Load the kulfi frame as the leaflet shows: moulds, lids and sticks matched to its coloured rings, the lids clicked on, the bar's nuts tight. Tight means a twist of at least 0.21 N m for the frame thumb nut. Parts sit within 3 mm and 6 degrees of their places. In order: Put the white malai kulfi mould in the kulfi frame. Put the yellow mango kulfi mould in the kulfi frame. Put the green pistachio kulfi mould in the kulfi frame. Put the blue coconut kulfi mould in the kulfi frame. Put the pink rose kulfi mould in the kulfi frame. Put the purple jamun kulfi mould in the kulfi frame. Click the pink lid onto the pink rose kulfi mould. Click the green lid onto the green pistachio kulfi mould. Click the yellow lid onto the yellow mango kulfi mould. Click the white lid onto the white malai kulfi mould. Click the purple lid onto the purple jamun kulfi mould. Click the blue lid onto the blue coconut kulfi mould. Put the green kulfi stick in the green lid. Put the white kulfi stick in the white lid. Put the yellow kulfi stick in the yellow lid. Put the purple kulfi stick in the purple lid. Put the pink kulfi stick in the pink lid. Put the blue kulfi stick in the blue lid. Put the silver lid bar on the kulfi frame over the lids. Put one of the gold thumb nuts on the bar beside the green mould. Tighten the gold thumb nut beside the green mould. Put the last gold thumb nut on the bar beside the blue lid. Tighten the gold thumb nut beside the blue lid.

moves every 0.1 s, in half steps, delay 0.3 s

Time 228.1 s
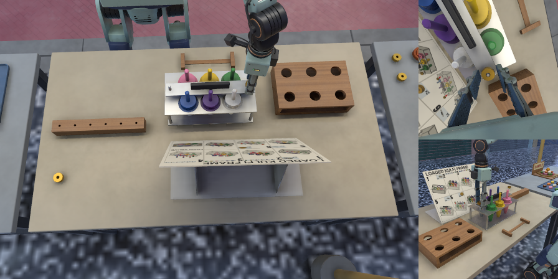C572 R536717367499600500507500600040e496593424

R502500500500390502500
R502500500502388500500
R500500500502388500500
R498500498500390500500
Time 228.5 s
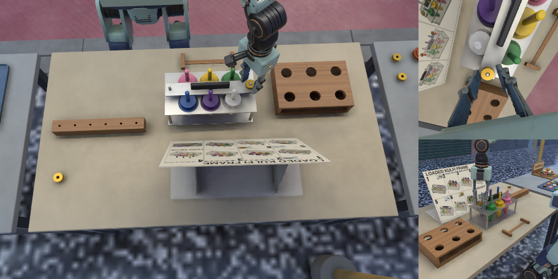C572 R536717367500600499431500572040e491591419

R500500500500392500500
R500500500500390500500
R500500500502392500500
R500500500502390500500
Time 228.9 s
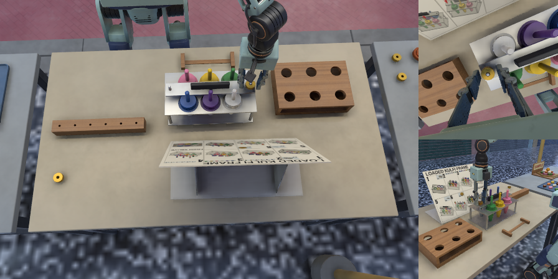C572 R536717367500600500400500496040e486591413

R500500498500390500500
R500500500500388500500
R500500500500392500500
R500500500500392500500
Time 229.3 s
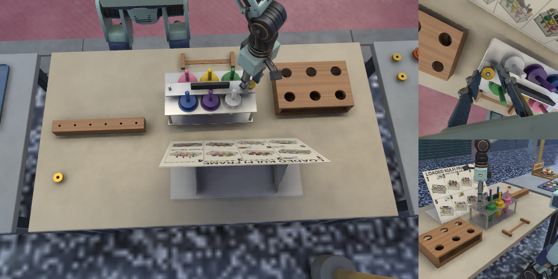C572 R536717367500600500436500423040e481591408

R500500500500388502500
R500500500500390502500
R500500500502392500500
R498500500502390500500
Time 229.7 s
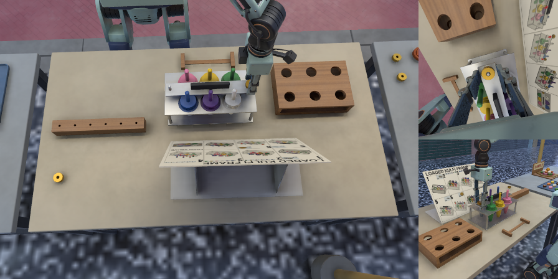C572 R536717367500600500525500403040e474593401

R500500500500390500500
R500502500500392500500
R500500500500396500500
R500500500500418500500
